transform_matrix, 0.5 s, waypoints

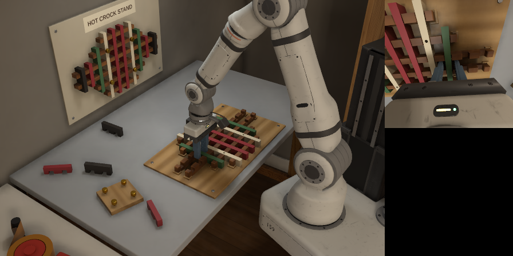R 171 -368 835, 0 0 -100, 94 33 0, 27. Base. Camera 803 534 1671, -46 -69 -56, -83 56 -2
matrix: -0.333 0.943 0.001 0.171 0.943 0.333 -0.004 -0.368 -0.004 -0.001 -1.000 0.835; gripper: 0.027
base: 0.000 0.000 0.000

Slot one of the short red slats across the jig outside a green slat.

matrix: -0.194 0.981 0.002 0.246 0.981 0.194 -0.005 -0.330 -0.005 0.001 -1.000 0.876
